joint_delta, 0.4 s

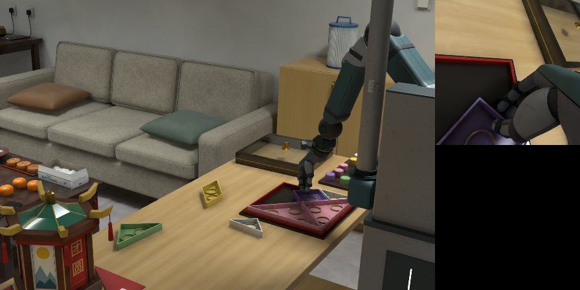R joints -70 40 119 0 24, 194 456 34, -31 -12 -94, 61 73 -29, 14, tips 15 32 124, 21 60 125, 4 62 125. Torso joints 618. Base. Camera -1522 -309 834, 79 52 -33, 55 -83 1

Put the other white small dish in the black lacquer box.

R487431443620427499t500499500i500500500m500499500 B500500500
